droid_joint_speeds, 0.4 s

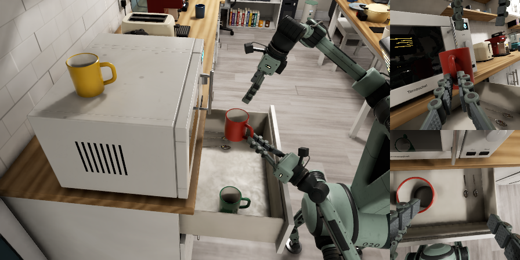R joints 119 28 -83 88 -85 106 75, 580 -103 1092, 34 -10 -93, -26 -96 0, 116. L joints 19 35 -28 134 -164 28 28, 556 30 993, 76 -62 18, -63 -78 1, 10. Torso joints 281. Camera 684 713 1631, 7 -74 -67, -99 -11 1

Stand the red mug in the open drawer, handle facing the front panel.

[0.13, -0.51, -0.23, -0.47, 0.15, -0.10, 0.20, 0.00, -0.09, -0.07, 0.02, -0.02, 0.03, -0.04, -0.13, 0.99, 0.000]
